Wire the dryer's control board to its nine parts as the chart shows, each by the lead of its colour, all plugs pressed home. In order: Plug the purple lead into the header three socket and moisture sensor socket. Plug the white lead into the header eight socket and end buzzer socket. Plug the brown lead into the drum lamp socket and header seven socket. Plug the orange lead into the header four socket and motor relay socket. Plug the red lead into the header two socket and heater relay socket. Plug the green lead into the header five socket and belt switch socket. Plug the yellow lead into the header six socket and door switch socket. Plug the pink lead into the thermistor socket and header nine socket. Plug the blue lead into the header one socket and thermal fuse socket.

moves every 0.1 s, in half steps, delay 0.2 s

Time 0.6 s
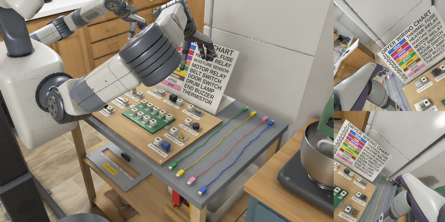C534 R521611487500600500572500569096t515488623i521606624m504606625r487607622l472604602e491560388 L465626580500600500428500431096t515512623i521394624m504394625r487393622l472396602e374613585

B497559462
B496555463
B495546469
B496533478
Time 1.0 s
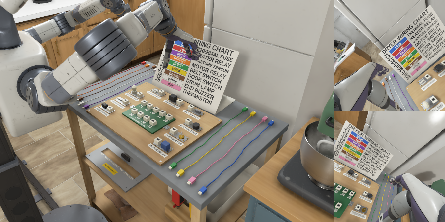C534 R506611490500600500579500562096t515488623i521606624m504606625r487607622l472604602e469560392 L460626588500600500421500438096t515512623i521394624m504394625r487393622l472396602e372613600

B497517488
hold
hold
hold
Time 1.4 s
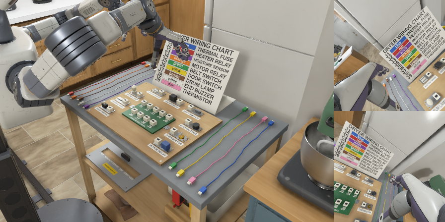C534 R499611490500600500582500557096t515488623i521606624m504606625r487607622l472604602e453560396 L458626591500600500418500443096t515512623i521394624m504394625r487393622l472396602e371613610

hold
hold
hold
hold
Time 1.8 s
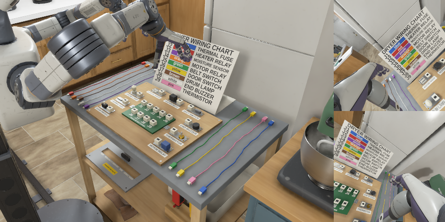C534 R500611489500600500582500557096t515488623i521606624m504606625r487607622l472604602e454560396 L460626590500600500418500443096t515512623i521394624m504394625r487393622l472396602e371613609

hold
hold
hold
hold
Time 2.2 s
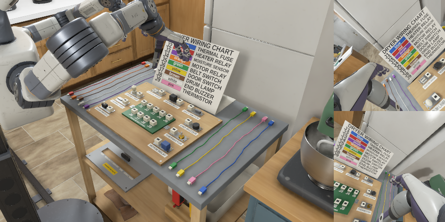C534 R500611489500600500582500557096t515488623i521606624m504606625r487607622l472604602e454560396 L459626590500600500418500443096t515512623i521394624m504394625r487393622l472396602e371613609

R500504500 L500506500
R500518500e500518500 L500518500e500518500
R500536500e500536500 L500534500e500534500
R500552500e500550500 L500550500e500550500
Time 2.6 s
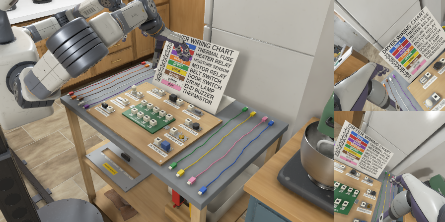C534 R500611489500600500582500557096t515488623i521606624m504606625r487607622l472604602e454560396 L459627590500600500418500443096t515512623i521394624m504394625r487393622l472396602e371614609

R502558501e503550499 L502558501e497554501
R500554500e503546499 L500556500e497552501
R500544500e500542500 L500546500e500544500
R500542500e500542500 L500542500e500542500
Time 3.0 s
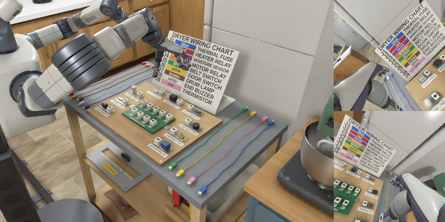C534 R500621489500600500582500557096t515488623i521606624m504606625r487607622l472604602e454568396 L459637590500600500418500443096t515512623i521394624m504394625r487393622l472396602e371622609

R500542500e500542500 L500542500e500542500
R500542500e500542500 L500542500e500542500
R500542500e498542499 L500542500e500542500
R500542500e500544500 L500542500e500544500
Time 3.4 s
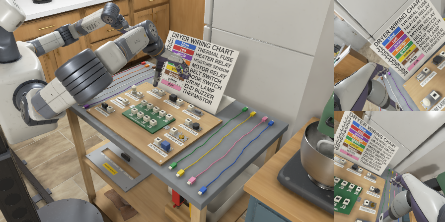C534 R500630489500600500582500557096t515488623i521606624m504606625r487607622l472604602e454576396 L459645590500600500418500443096t515512623i521394624m504394625r487393622l472396602e371631609

R500536500e497542501 L500536500e500540500
R500524500e497534501 L500524500e503530499
hold
hold
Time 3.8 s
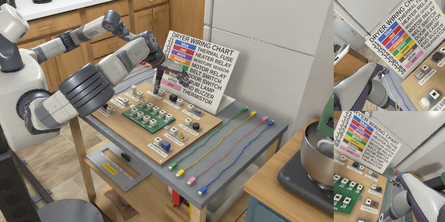C534 R500638489500600500582500557096t515488623i521606624m504606625r487607622l472604602e454585396 L459653590500600500418500443096t515512623i521394624m504394625r487393622l472396602e371639609

hold
hold
hold
hold
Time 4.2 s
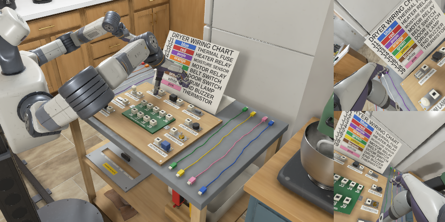C534 R500638489500600500582500557096t515488623i521606624m504606625r487607622l472604602e454587396 L459653590500600500418500443096t515512623i521394624m504394625r487393622l472396602e371640609

R500500500i499500500m500493500r500499500 L500500500
Ri497500500m500467494r500480501l501492504
Ri495500500m501444473r501448487l503463506
Ri495500500m502449457r502437457l507439486
Rm501472460r502457447l506446460
Rm501492478r502485460l505472455
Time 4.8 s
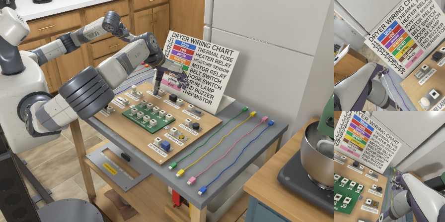C534 R500638489500600500582500557086t515488623i518605624m505572618r488583622l473592608e454587396 L459653590500600500418500443096t515512623i521394624m504394625r487393622l472396602e371641609

Rm501497493r501499486l501496473
Rm500499494r500500498l500500491
Rr500500498
Rl500500498
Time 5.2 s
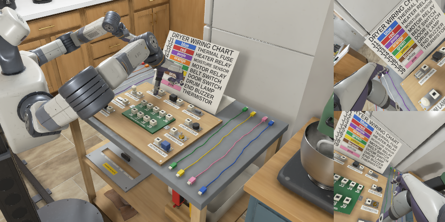C534 R500638489500600500582500557072t515488623i515605624m506544579r490540569l479538565e454587396 L459653590500600500418500443096t515512623i521394624m504394625r487393622l472396602e371641609

Li499500500m500510500r500504501
Rr500500498l500500498 Li497500500m500534493r500524499l501512505
Rl500500498 Li495500500m501555471r501558481l504543504
Li495500500m502549457r502560455l507563481
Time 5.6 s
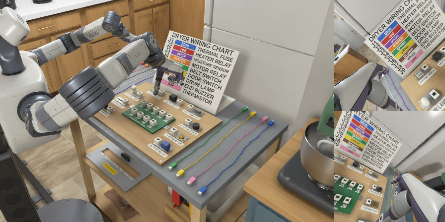C534 R500638489500600500582500557072t515488623i515605624m506543574r490540567l479539562e454587396 L459653590500600500418500443096t515512623i521394624m504396625r488394622l472396602e371641609

Lm502527461r503539450l506550456
Ll503523457
Lm500502493l500502475
Lm500501495r500501496l500500494
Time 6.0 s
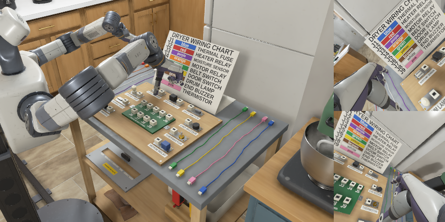C534 R500638489500600500582500557072t515488623i515605624m506543574r490540566l478539560e454587396 L459653590500600500418500443072t515512623i515395624m506455585r489460582l478459586e371641609

Lr500499496l500499496
hold
R501500498 Lm500500499r500500499l501500498
R503498495 Lr500500499l501500500
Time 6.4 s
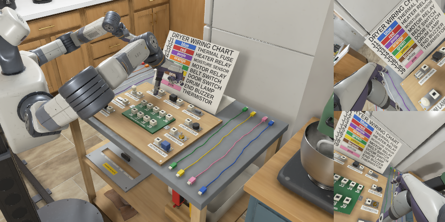C534 R500638489500600500582500557072t515488623i515605624m506543574r490540566l478539560e454587396 L459653590500600500418500443072t515512623i515395624m506457575r490461568l478462562e371641609

R506498485502502501500
R511496476503504502500 Lr500499499
R515494465505506503500e490514474
R518494455505508503500e484516468
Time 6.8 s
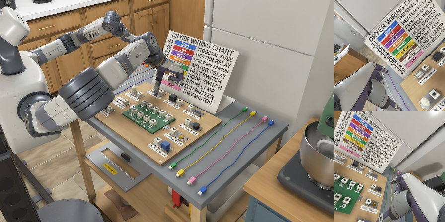C534 R500638488500600500582500557072t515488623i515605624m506543574r490540566l478539560e454588395 L459653590500600500418500443072t515512623i515395624m506457574r490460566l479461560e371641609

R520494447507508504500e483524461
R519498442509508508500e484536455
R519500437511508509500e484542450
R518506435512508511500e484550450
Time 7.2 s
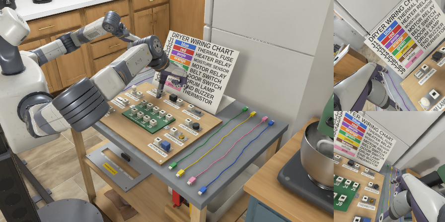C534 R504637480498600504585500553072t515488623i515605624m506543574r490540566l478539560e451591388 L459653590500600500418500443072t515512623i515395624m506457574r490460566l479461560e371641609

R517512436516506513500e486558451
R513520441517502514500e490570453
R509526450519498515500e494576458
R504532461521496516500e499582465
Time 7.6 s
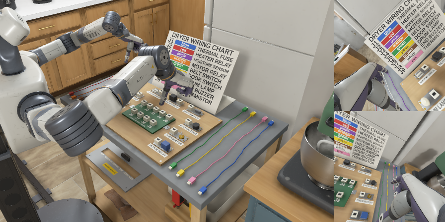C534 R507638468491599514587501549072t515488623i515605624m506543574r490540566l478539560e448601378 L459653590500600500418500443072t515512623i515395624m506457574r490460566l479461560e371641609

R500538475522490519500e507588474
R495540493522484517500
R490544513522478517500e526596499
R484542532523474515500e532592509
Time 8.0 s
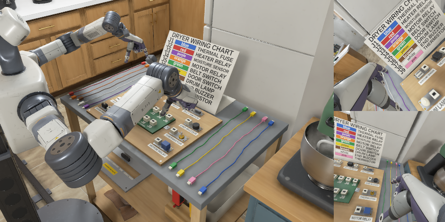C534 R507643461480594527586504552072t515488623i515605624m506543574r490540566l478539560e448617371 L459653590500600500418500443072t515512623i515395624m506457574r490460566l479461560e371641609

R479538550523468515500e540592522
R473530565523464513500e548586536
R466522582520458509500e553574548
R458516591518454508500e559564563
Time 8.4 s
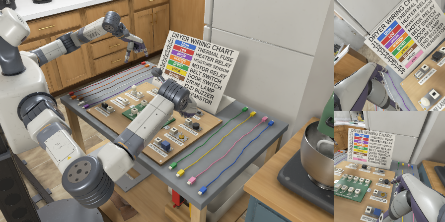C534 R504651466464586536575503566072t515488623i515605624m506543574r490540566l478539560e453636372 L459653590500600500418500443072t515512623i515395624m506457574r490460566l479461560e371641609

R448508597516448509500e564550575
R437504596513442510500e565532584
R429496591510438506500e561518587
R423490588509438505500e558506592
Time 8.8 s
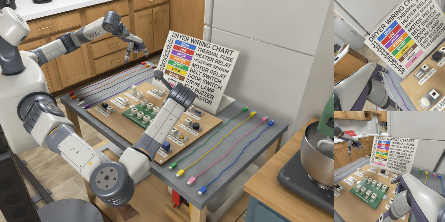C534 R496654483448579533551498586072t515488623i515605624m506543574r490540566l478539560e465649384 L459653590500600500418500443072t515512623i515395624m506457574r490460566l479461560e371641609

R423484581506438501500e555490595
R426480571504440500500e548478594
R428478563502442497500e542468592
R433478554500448496500e535460588
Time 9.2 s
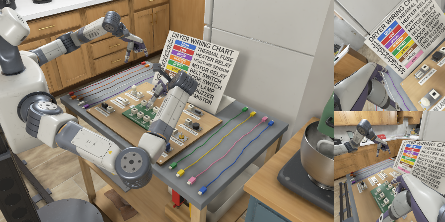C534 R481652499436575513512493599072t515488623i515605624m506543574r490540566l478539560e476650402 L459653590500600500418500443072t515512623i515395624m506457574r490460566l479461560e371640609

R437478547499452493500e528454582
R443478537499456493500e520454571
R449480529498460492500e515456563
R457484524497466494500e508458559
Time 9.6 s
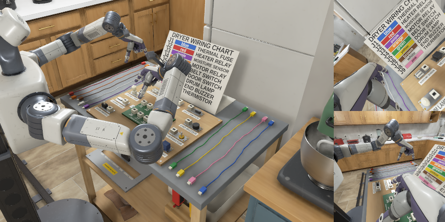C534 R468648509437577489475493597072t515488623i515605624m506543574r490540566l478539560e484643419 L459653590500600500418500443072t515512623i515395624m506457574r490460566l479461560e371641609

R463484521497470494500e506460551
R471488516497476494500e502462538
R476490510497480494500e500466532
R484494507497486496500e500476525
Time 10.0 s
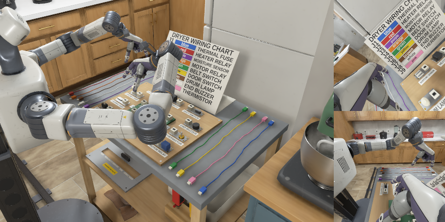C534 R459645514446580474452497588072t515488623i515605624m506543574r490540566l478539560e486635431 L459653590500600500418500443072t515512623i515395624m506457574r490460566l479461560e371640609

R488496505499492497500e500488516
Re500494504
hold
R501500498500500500500
